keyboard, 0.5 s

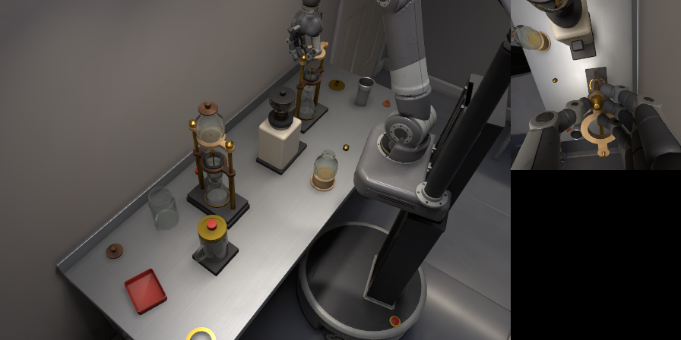R 194 908 1334, 0 100 0, -66 0 75, 20, tips 0 -21 175, 30 15 177, 0 22 179, -30 14 176. Base. Camera 2064, 1 77 64, 100 -1 0

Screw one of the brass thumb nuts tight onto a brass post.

> a2 e55 x15 thumb 0 -2 0 middle 0 3 1
